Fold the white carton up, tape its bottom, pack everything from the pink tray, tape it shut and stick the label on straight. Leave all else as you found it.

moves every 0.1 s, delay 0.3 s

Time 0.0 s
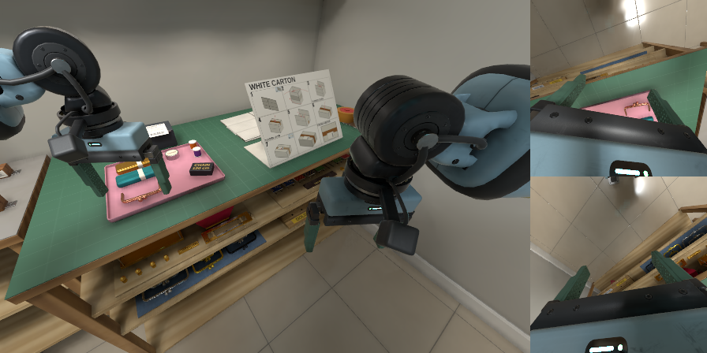C538 R535576296500600500400500495110e611533285 L439567318499600500400499495110e384523266

hold
R500498500 L500498500
R500493500e498505502 L500493500e500505503
R500487500e497505503 L500487500e500505504
R500483500e496500502 L500482500e500500503
R500478500501500500500e496493501 L500477500501500500500e502494503
R500474500e496489501 L500474500e502490502
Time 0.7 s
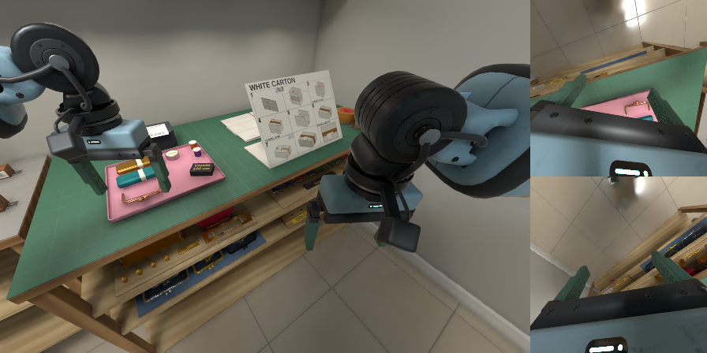C538 R535575296499600500400499495110e610535286 L439566318499600500400499495110e384525267

R500477500e496488500 L500477499e502489501
R500480500e497486499 L500480500e502486500
R500480500e498486499 L500480500e502485500
R500482500e498487499 L500482500e502486500
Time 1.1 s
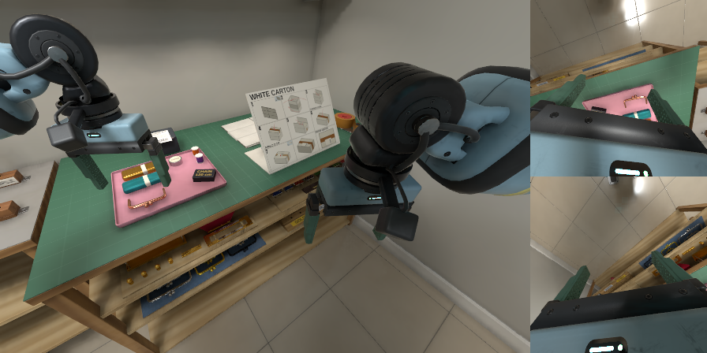C538 R535573299499600501400499495110e608542288 L439564321500600501400500495110e385532270

R500485500e498488498 L500485500e502488499
R500481500501500500500e498484497 L500481500e502485500
R499477500e498481497 L500477500e503482498
R500480499e498483497 L500480499e502483498
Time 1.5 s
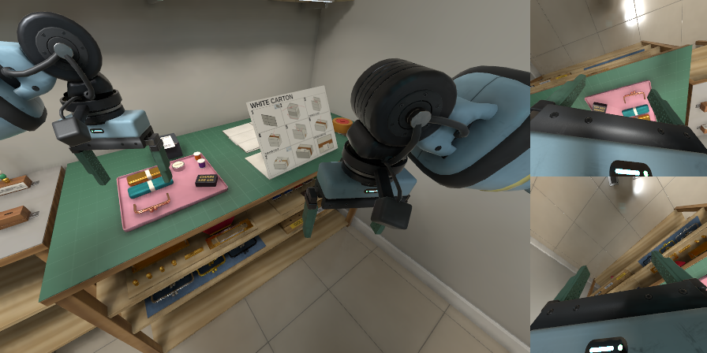C538 R535573301499600501400499495110e607543290 L439564323499600501400499495110e386533272

R500484500e499486497 L500484499e502486498
R500484500e498486496 L500484500501500500500e502487498
R500481500e498483495 L500480500e503483497
R500480500e499481494 L500480500e504481496
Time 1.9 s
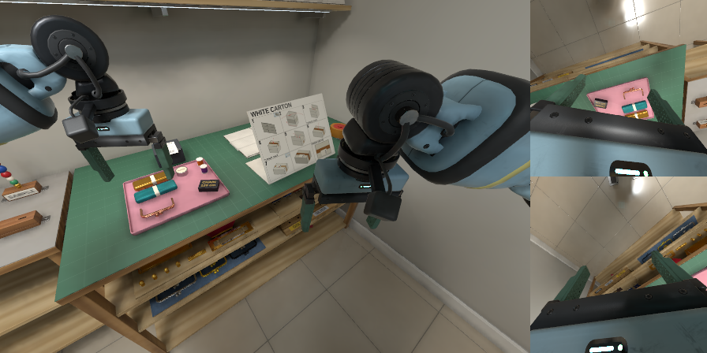C538 R534573304499600502400499495110e606545292 L439565326499600501400499495110e387535275

R500483500e499482493 L500483500e504482496
R500482500e498482492 L500483500e505482495
R500483500e498482491 L500484500e506482494
R500488500e499484489 L500489500499500500500e507483494
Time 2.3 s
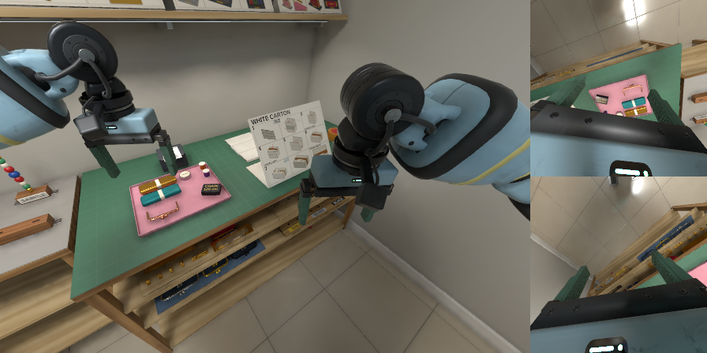C538 R534575309499600502400499495110e605548295 L439566331499600502400500495110e388538279

R500496500499500500500e498492491 L500496501498500500500e506491496
R500501501498500500500e498500496 L500502502e504499499
L500505501e501504501
hold
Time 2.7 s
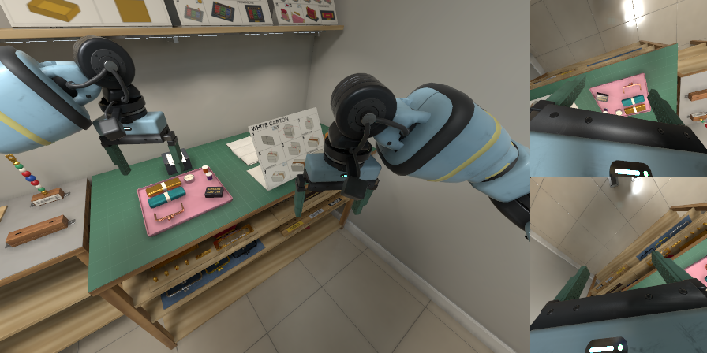C538 R534580318499600502400499495110e604552300 L438571340499600501400499495110e390542285

hold
hold
hold
hold
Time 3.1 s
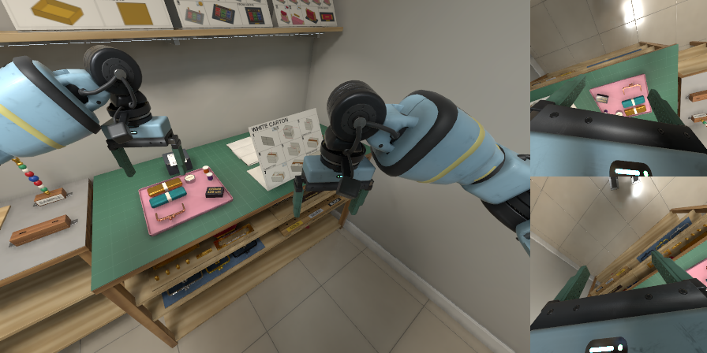C538 R534582319499600500400499495110e604553300 L438573341499600500400499495110e391543286

R498500499500501501500
R496500498499502503500
R495500497498503504500
R493500497497504505500
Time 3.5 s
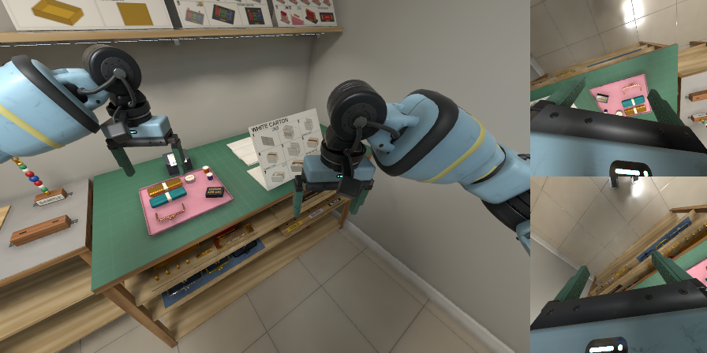C538 R534582319499600500400499495110e604553300 L438573341499600500400499495110e391543286

R491500496496506507500e503501498
R490499494495507508500e505501498
R488498493494508509500e505503498
R486498493492509511500e505505497
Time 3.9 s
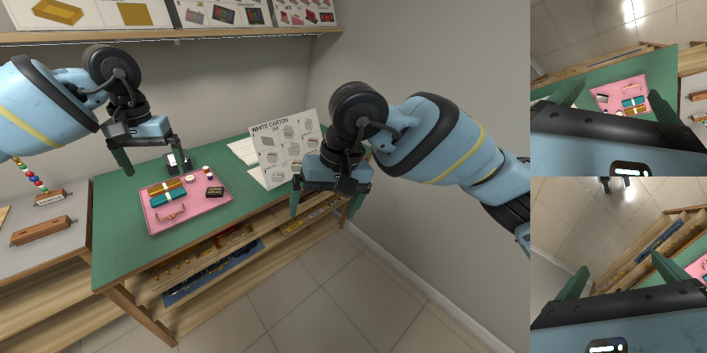C538 R531582318492600496400492501110e604555300 L438573341499600500400499495110e391543286

R485495493491511512500e506504496 L500498500500500500500
R484494493490512512500e506505496
R483492492489513513500e506507496
R482488492487515514500e507507495
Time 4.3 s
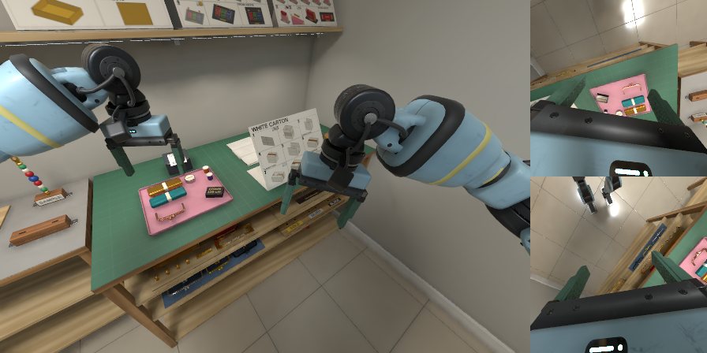C538 R525581315476596488404478516110e606556299 L438573341499600501400499495110e391543286

R481486493485516515500e508507495
R481483495483517516500e508507494
R481479497481518516500e508508493
R482474499479519517500e508507493
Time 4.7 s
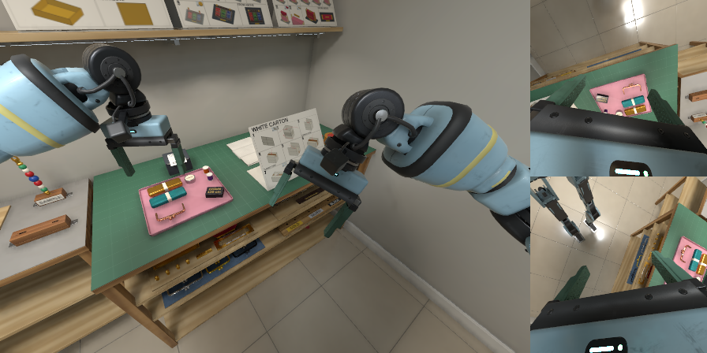C538 R517577312454586479416465541110e609558297 L438573341499600500400499495110e391543286

R484472501476519517500e509508493
R487468505474520517500e509509492
R490463510472520518500e510508491
R494462514469520518500e510508491
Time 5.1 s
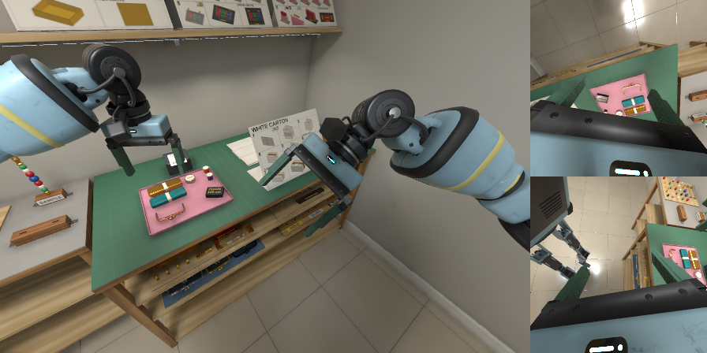C538 R509567311428563473441465573110e612561294 L438573341499600500400499495110e391543286

R498462520467520519500e510509490
R503459526465520520500
R510459531463519520500
R516462536461518521500
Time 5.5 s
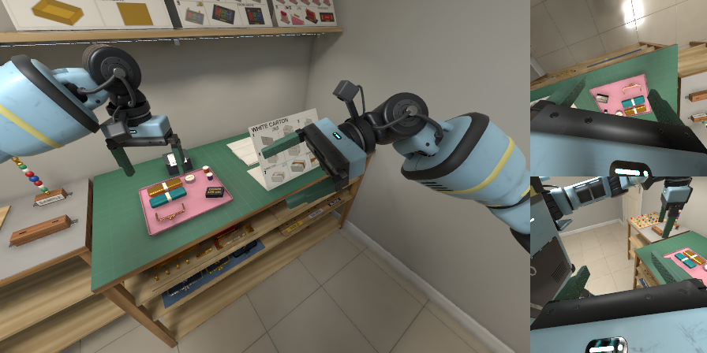C538 R506551316407529477474493596110e616565291 L438573341499600500400499495110e391543286

R523465541460518523500
R529468546459517524500
R534472549458516525500
R538477550459514527500
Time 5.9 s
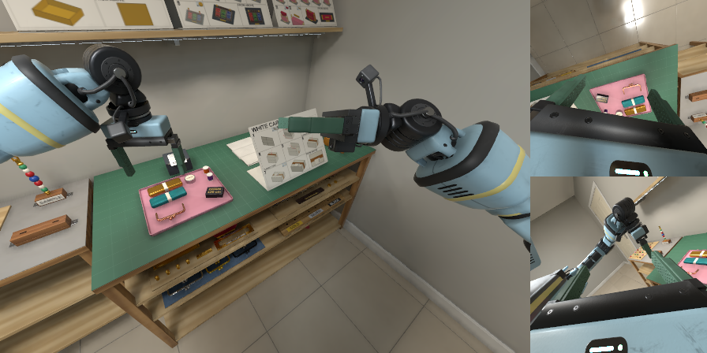C538 R511533330400491500496545589110e620568286 L438573341499600500400499495110e391543286

R541482550460513529500
R541487550460512531500
R539493549461511532500
R537501547462510532500
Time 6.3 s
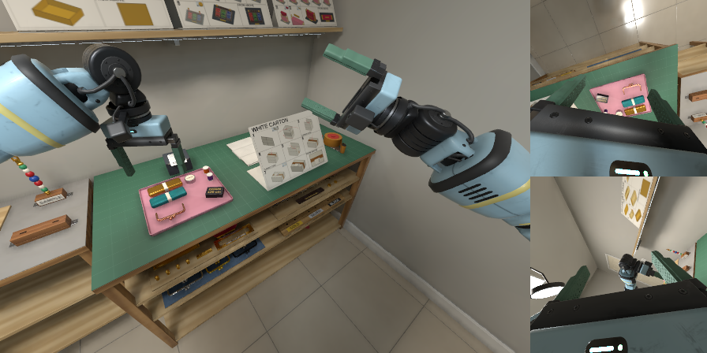C538 R527522352414465537485587547110e624570281 L438573341499600500400499495110e391543286

R535509544462509532500
R533517540462509532500
R530525535462509532500
R526533529462509531500
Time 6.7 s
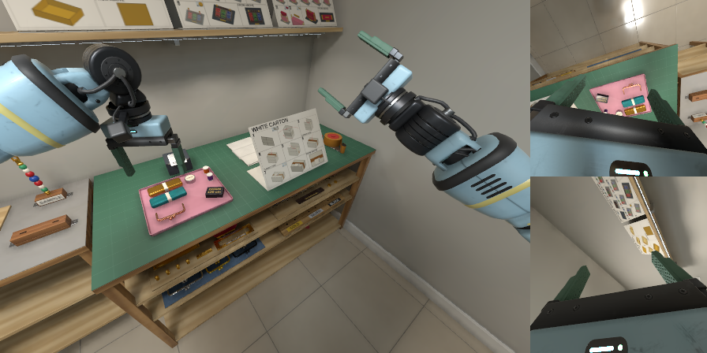C538 R545520373442462572444583499110e624572281 L438573341499600500400499495110e391543286

R522541523462509530500
R519545515462510530500e494500506
R515548508462511530500e495499506
R513546502462512531500e494499507
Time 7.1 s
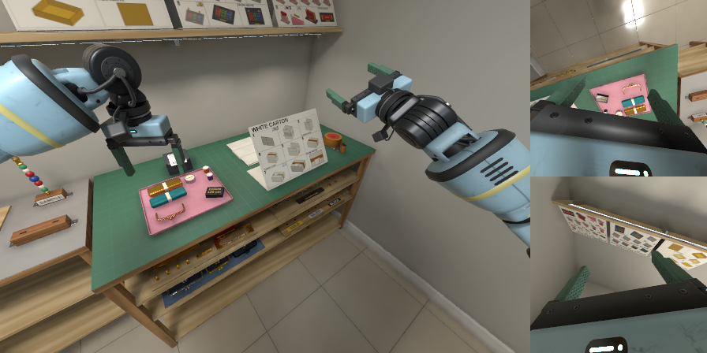C538 R557533388466489593411537472110e622572283 L438573341499600500400499495110e391543286

R512540497464515532500e493498507
R512530495469517530500e493497507
R512521496475518528500e494496506
R513516497479520527500e494496506
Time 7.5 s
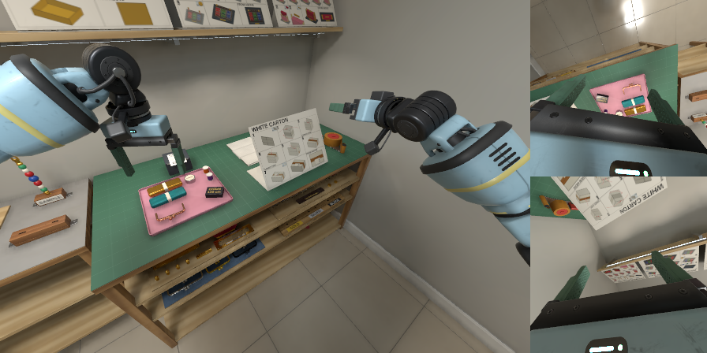C538 R564551390476526594403483480110e619573285 L438573341499600500400499495110e391543286

R513510497481521525500e494495506
R512508497483521524500e495496506
R511507496485521523500e495496505
R509507495485521521500e495496505
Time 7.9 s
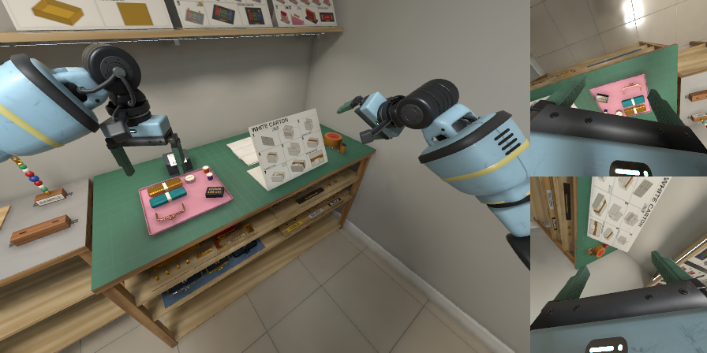C538 R570562389483555582426438526110e617571288 L438573341499600500400499495110e391543286

R508505494486521520500e495495505
R508507493486521519500e496496505
R508503493486521518500e496495505
R506504492486521517500e495496505
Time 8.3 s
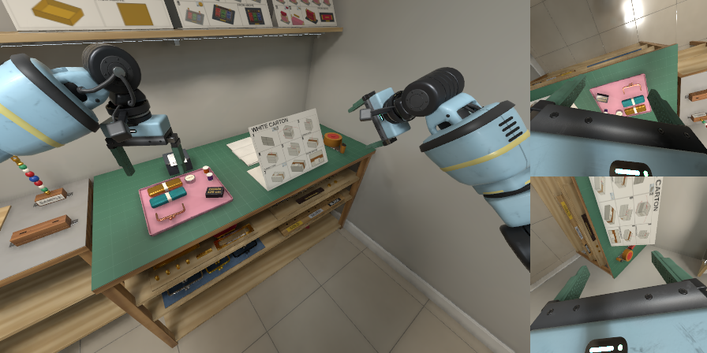C538 R574566387487568572464429561110e615570291 L438573341499600500400499495110e391543286

R505504492488520516500e495496504
R504503492488519514500e496496503
R504503491488519513500e496496504
R503503491488519512500e496497504
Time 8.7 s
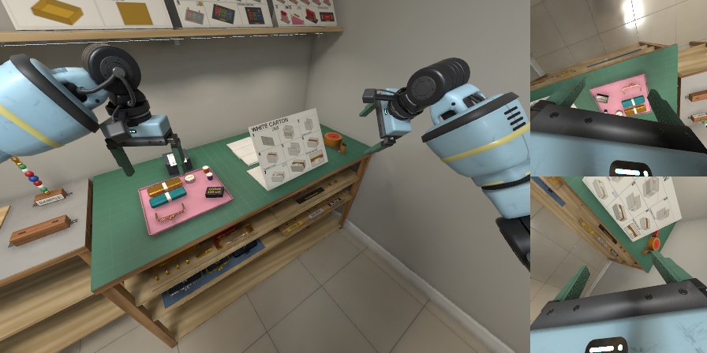C538 R577568383488579560505440580110e613568292 L438573341499600500400499495110e391543286

R503501492489517511500e496496503
R503501492490516510500e497497503
R502501491491516508500e497497502
R502502491491515507500e497497502
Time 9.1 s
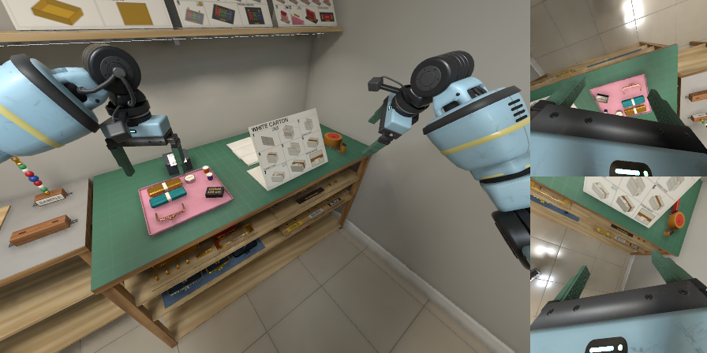C538 R579569379487586549539459582110e611566294 L438573341499600500400499495110e391543286

R501500492491514507500e497496502
R501502493492512506500
R501500494493511505500
R501499494493510505500
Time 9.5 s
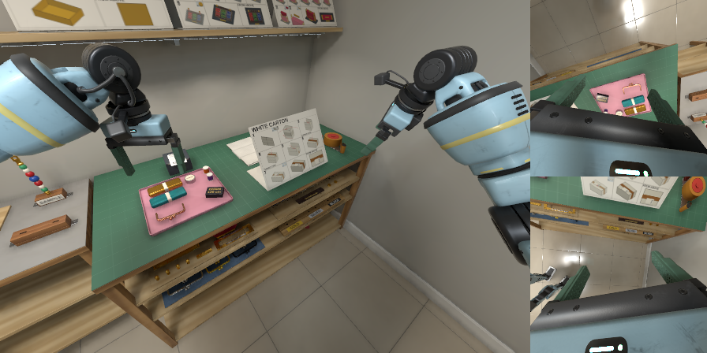C538 R579569376486591540562477575110e610565295 L438573341499600500400499495110e391543286

R500499494494509504500
R500499495495508503500
R501499496495507503500
R501500497496506502500
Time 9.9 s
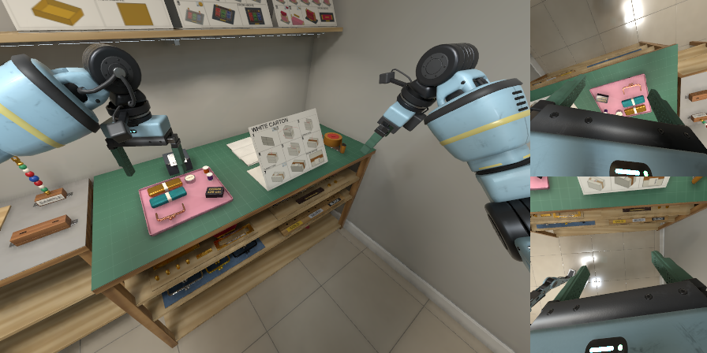C538 R580570373484594532576491565110e608564296 L438573341499600500400499495110e391543286

R500500497497505502500
R500500497498504501500
R500500498499502501500
hold
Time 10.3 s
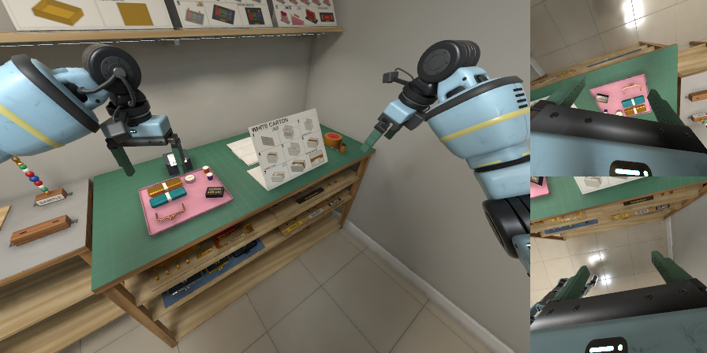C538 R580569371484595527582498557110e607564297 L438573341499600500400499495110e391543286

hold
hold
L502500500500500499500
L505501500500500498500
L509501500500501496500
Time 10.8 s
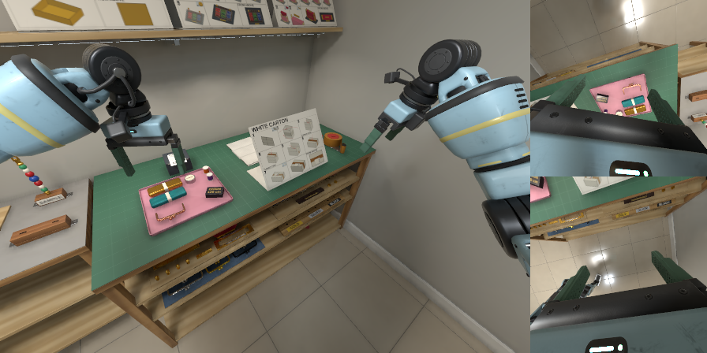C538 R580569370483595526584500555110e607564297 L438573341499600500400499495110e391543286

L513501500500502494500
L518501499500502493500e501499501
Re502497500 L522501499499501491500e502498501
R500500500 L526500498499501489500e502500502
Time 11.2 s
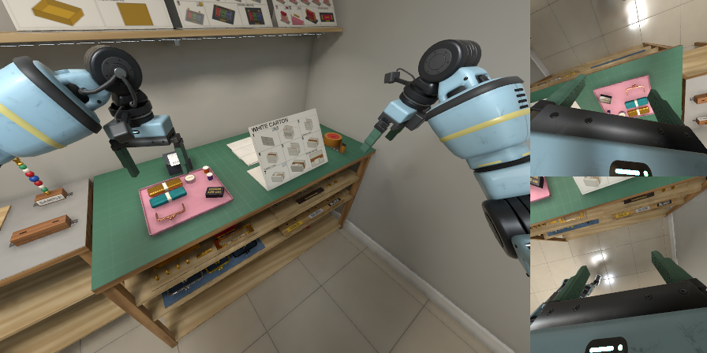C538 R580569370483595526584500555110e607564297 L441573341504600500400504496110e391544286

L530499498499502487500e502502502
L533498497498502485500e503503502
L537495496498501483500e503503502
L539493494498501482500e503503502
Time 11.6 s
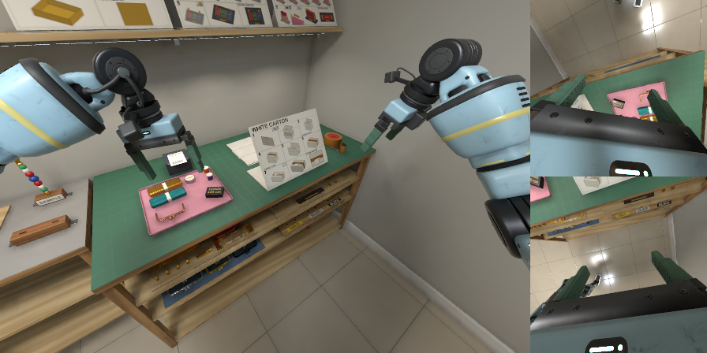C538 R580569370483595526584500555110e608563297 L451574340519598499402519498110e392543287

L541491493496500480500e503504503
L544485493496499479500e504503503
L545482492495499478500e504504503
L545477492493498476500e504504503
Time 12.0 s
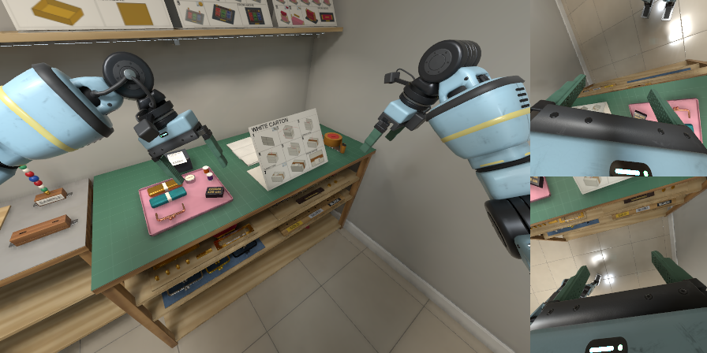C538 R580569370483595526584500555110e608563297 L468571338543590495410543499110e393545288

L543474493491496475500e505505503
L542469495490495475500e505505503
L540464496488494474500e505504503
L536463499486492474500e505507503
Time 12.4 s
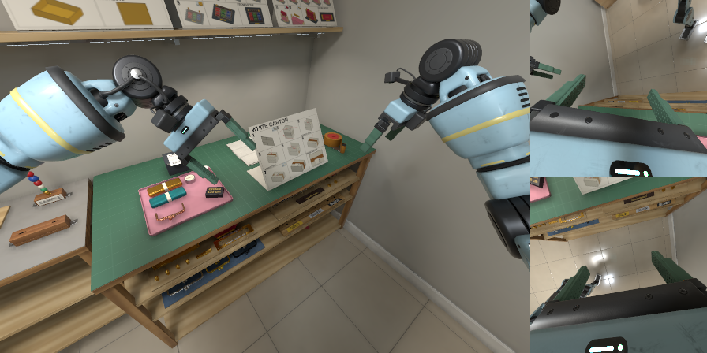C538 R580569370483595526584500555110e608563297 L488563335571569489430571491110e395546289

L532459503484491474500e505506503
L527459508482490474500e506506503
L522462513480488475500e506508504
L517462518478487476500e506506503
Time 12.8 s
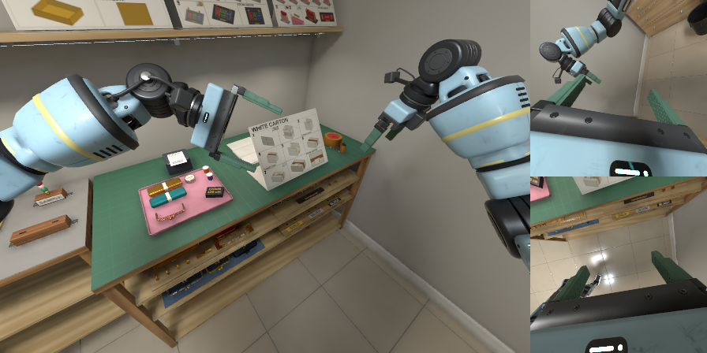C538 R580569370483595526584500555110e608563297 L505547334593534488464588470110e398548291

L513469524476487477500e507507504
L508473529474486479500e507507504
L504483533472485481500e507509503
L501490537470484483500e507507503
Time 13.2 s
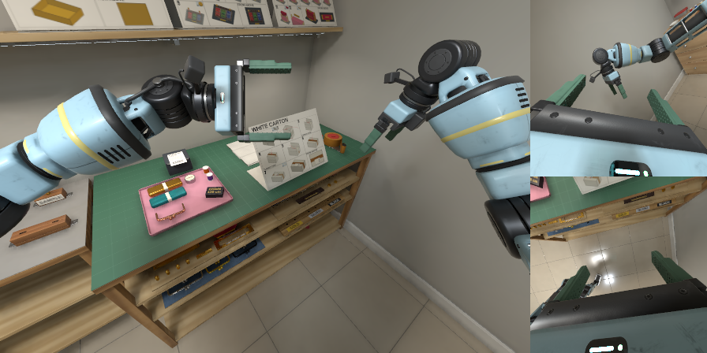C538 R580569370483595526584500555110e608563297 L514530340600496501504579439110e401550293

L497499542466484485500e508505504
L491509551460483485500
L485515556457482484500
L481524555455482484500e511497504
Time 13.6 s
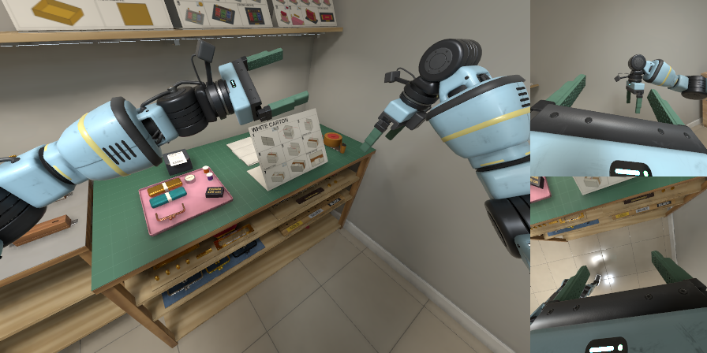C538 R580569370483595526584500555110e608563297 L516523356592476531538540417110e404553294

L479533551454482484500e511497504
L478539543455482485500e511495504
L478545534455481485500
L480547523456481486500
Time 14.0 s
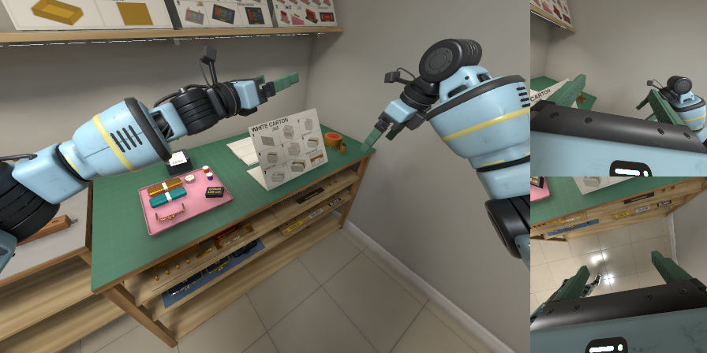C538 R580569370483595526584500555110e608563297 L509531379574489567562473427110e408552296

L481549513457482487500e510493504
L481547505458481487500e509490503
L480542500459480487500e510491503
L480536495461480487500e510490502
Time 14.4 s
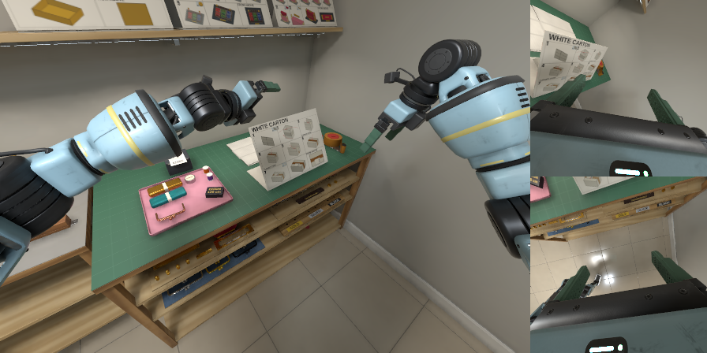C538 R580569370483595526584500555110e608563297 L500551392554526580564425482110e413551298

L482532489463480488500e509490502
L485525484465480489500e508490502
L488521480466480489500e508491502
L491515478467481490500e509491501
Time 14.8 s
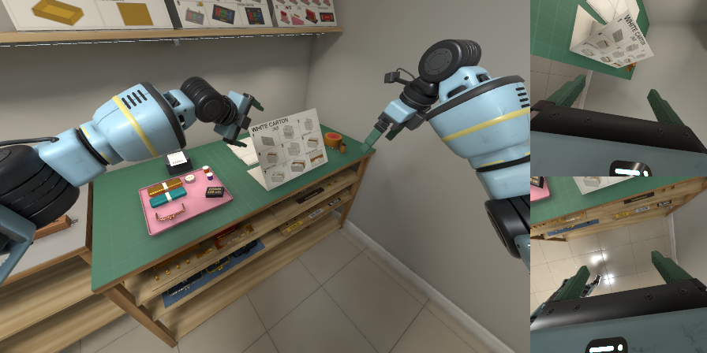C538 R580569370483595526584500555110e608563297 L491569392540563566542423548110e417548299

L493508476469483491500e509491501
L495506474471485492500e507493501
L498501474473486493500e507492501
L499498474474487495500e508492501
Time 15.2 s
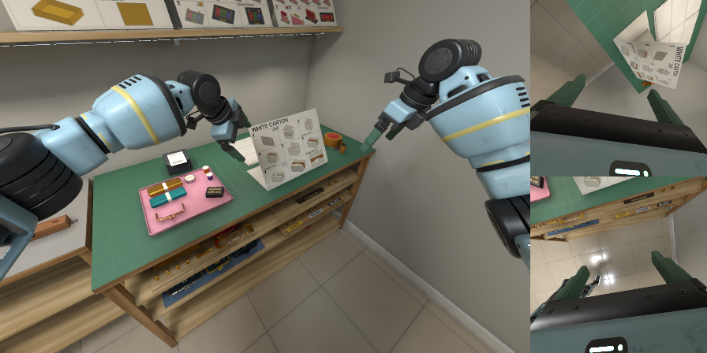C538 R580569370483595526584500555110e608563297 L486576384536583543513449585110e420543299

L500496475476489495500e507494501
L501494476478492495500e506495501
L501493476479494496500e506496501
L501494476481496497500e504499501
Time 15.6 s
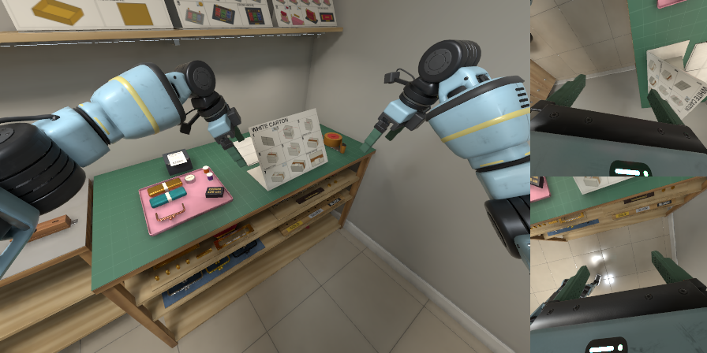C538 R580569370483595526584500555110e608563297 L485577371539591511486494599110e423540300

L501493478483497497500e503499500
L501493480485499497500e503499500
L501495483487500498500
L501495485489500498500
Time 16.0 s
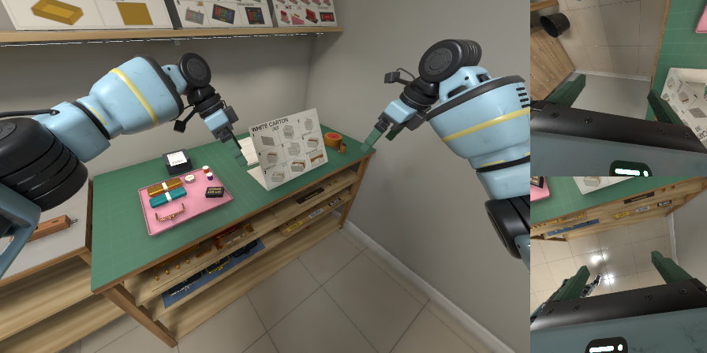C538 R580569370483595526584500555110e608563297 L485574360545589488477525594110e425538300

L500494488491500498500
L499496490493500499500
L500497492494500499500
L500498495496501499500
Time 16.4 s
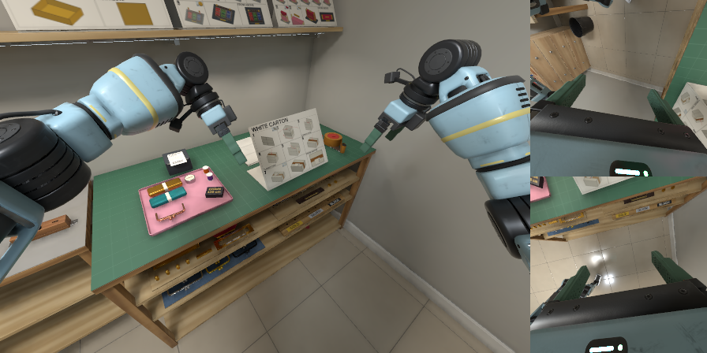C538 R580569370483595526584500555110e608563297 L486571353548583472478543588110e426539300

hold
hold
hold
B501499501
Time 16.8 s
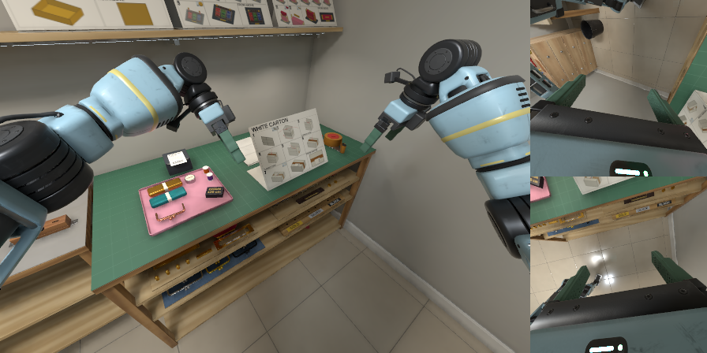C538 R580569370483595526584500555110e608563297 L486570350549580466478549584110e426539300

B504496502
B508493503
B512490505
B515487506
B518484507
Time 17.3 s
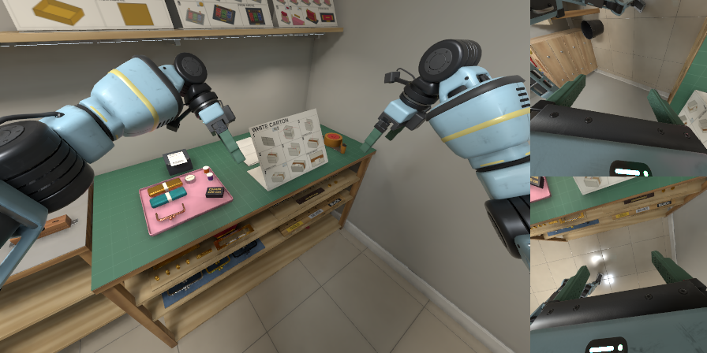C538 R580569370483595526584500555110e608563297 L486570350549580466479549584110e427540301

B521481509
B524479511
L501500501 B526477512
B529474512
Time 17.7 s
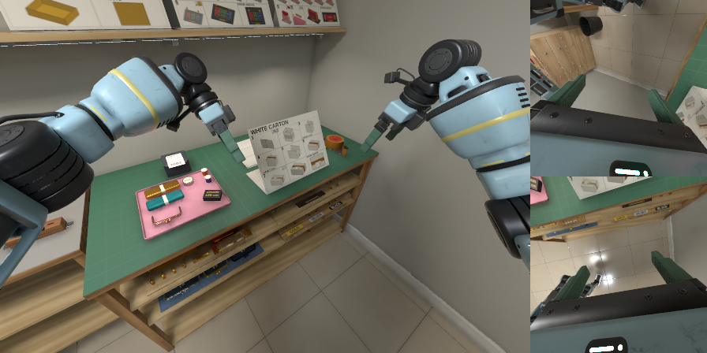C538 R580569370483595526584500555110e608563297 L486570350549580466479549584110e427539300

B531472513
B534470514
B536468516
B538467516
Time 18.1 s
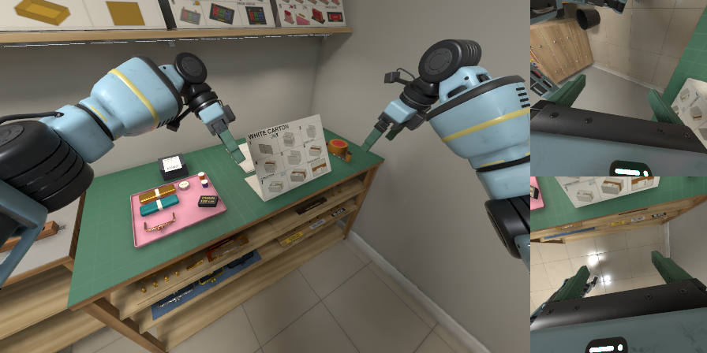C538 R580569370483595526584500555110e609563299 L486570350549580466479549584110e428539302

B539466517
B541465517
B542463518
B542463518
